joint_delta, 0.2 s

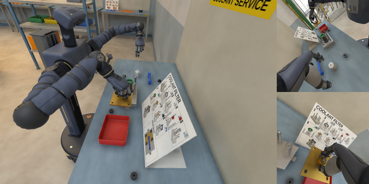R joints 110 68 -80 132 81 -92 66, 434 -243 1040, 0 0 -100, 100 -6 0, 20, tips 15 30 124, 24 64 125, 6 65 125, -10 42 56, -22 42 51. L joints 127 77 -107 100 132 -85 -53, 429 334 1043, 0 -1 -100, -17 98 -1, 74, tips 14 -2 125, 23 -91 126, 6 -91 125, -10 -41 66, -21 -39 59. Torso joints 591. Base. Camera 571 -768 1497, -7 78 -62, 99 14 6

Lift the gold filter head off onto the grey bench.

R465593499498481545410485t502521493i498490497m500490496r500500500l500500500 L500500500501498501501499t500500500i500500500m500500500r500500500l500500500 B500500500
